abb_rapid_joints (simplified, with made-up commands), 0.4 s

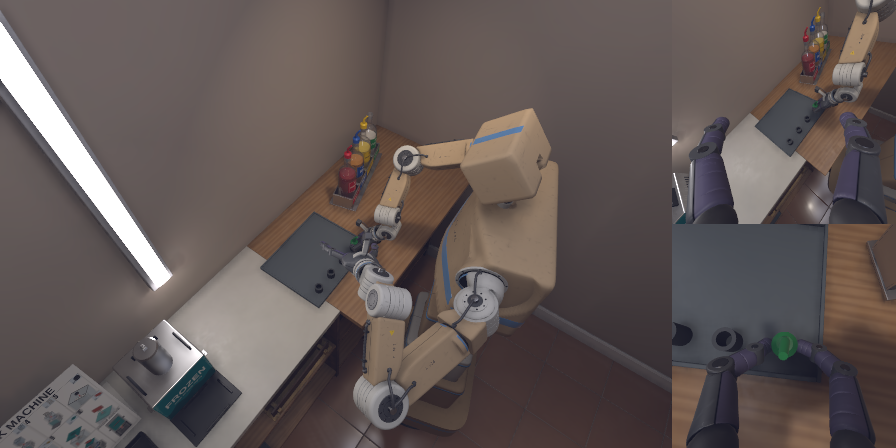R joints 71 2 -126 82 -53 -50 -87, 435 -141 58, 58 -11 -81, -20 -98 0, 23, tips 0 -20 146, 0 20 146. L joints 71 60 -30 141 -71 4 -168, 369 162 487, 48 -70 -53, -87 -43 -23, 126, tips 0 75 146, 0 -74 147. Torso joints 682. Base. Camera 196 754 1397, 20 -57 -80, -94 -34 0
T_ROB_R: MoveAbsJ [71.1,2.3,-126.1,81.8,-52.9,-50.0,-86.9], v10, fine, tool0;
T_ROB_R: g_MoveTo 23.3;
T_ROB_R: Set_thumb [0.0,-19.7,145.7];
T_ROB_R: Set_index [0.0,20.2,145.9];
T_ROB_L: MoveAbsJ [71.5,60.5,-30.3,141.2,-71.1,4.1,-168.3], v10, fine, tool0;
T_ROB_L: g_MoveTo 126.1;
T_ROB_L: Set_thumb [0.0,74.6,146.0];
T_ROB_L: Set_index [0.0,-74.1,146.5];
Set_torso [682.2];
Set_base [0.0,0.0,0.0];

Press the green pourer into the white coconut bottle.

T_ROB_R: MoveAbsJ [76.3,5.0,-120.3,90.6,-64.5,-49.8,-79.9], v150, fine, tool0;
T_ROB_R: g_MoveTo 7.3;
T_ROB_R: Set_thumb [0.0,19.1,121.2];
T_ROB_R: Set_index [0.0,-31.3,107.4];
